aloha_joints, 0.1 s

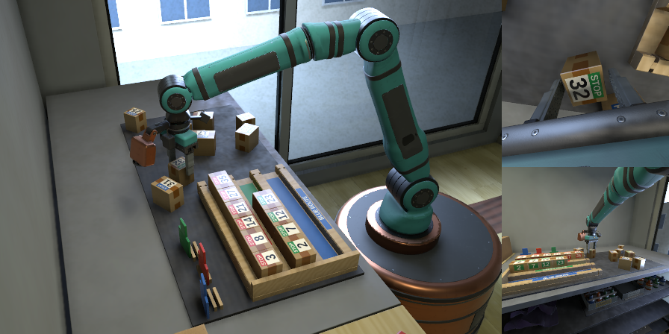R joints -11 19 88 0 73 -33, 818 151 65, 0 0 -100, -69 73 0, 66. Camera 677 1324 852, -4 -83 -56, -100 5 0
[-0.190, 0.328, 1.544, 0.007, 1.268, -0.571, 0.60]

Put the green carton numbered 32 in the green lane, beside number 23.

[-0.190, 0.329, 1.548, 0.007, 1.260, -0.571, 0.60]
